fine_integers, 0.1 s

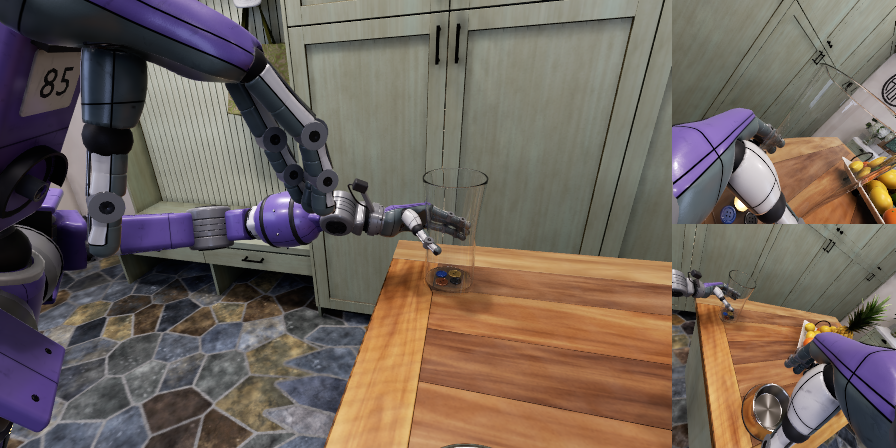R 330 -314 359, 0 0 -100, 100 0 0, 96, tips 15 -12 123, 21 106 124, 4 106 125, -13 107 122. L 765 -61 104, 33 -90 -27, -94 -34 0, 96, tips 15 15 122, 21 -102 125, 4 -104 126, -12 -105 122. Camera 306 -535 441, 38 82 -42, 89 -45 -7
32958,-31369,35854,22210,22213,8,9600,1492,-1201,12307,2112,10563,12425,394,10631,12533,-1256,10666,12163,76528,-6066,10377,16988,-11848,12813,9600,1460,1486,12161,2065,-10215,12535,405,-10354,12556,-1243,-10541,12168

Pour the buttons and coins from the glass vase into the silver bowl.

32961,-31358,35852,22210,22216,7,9600,1492,-1200,12307,2112,10562,12425,393,10631,12533,-1256,10666,12164,76538,-6028,10366,16993,-11846,12821,9537,1460,1097,12371,2066,-9735,12528,405,-9961,12553,-1244,-10080,12156
